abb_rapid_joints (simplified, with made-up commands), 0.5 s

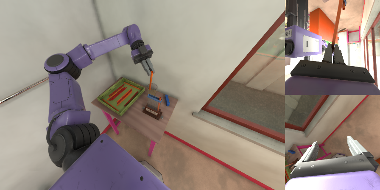R joints 137 136 88 141 43 124 -7, 299 -480 293, 58 -6 -81, -46 -84 -27, 94. L joints 125 63 66 87 123 117 46, 453 233 382, -32 -77 -55, 86 -48 16, 10. Torso joints 772. Base. Head 35 49. Camera 114 44 657, 54 38 -75, 57 -82 0
T_ROB_R: MoveAbsJ [136.5,136.0,88.4,141.3,42.8,124.4,-6.5], v10, fine, tool0;
T_ROB_R: g_MoveTo 94.0;
T_ROB_L: MoveAbsJ [124.8,62.9,66.5,87.2,122.6,117.1,46.3], v10, fine, tool0;
T_ROB_L: g_MoveTo 9.8;
Set_torso [772.1];
Set_base [0.0,0.0,0.0];
Set_head [35.0,49.0];

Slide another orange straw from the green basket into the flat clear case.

T_ROB_L: MoveAbsJ [119.1,61.5,67.9,87.1,142.5,102.1,64.0], v100, fine, tool0;
T_ROB_L: g_MoveTo 9.6;
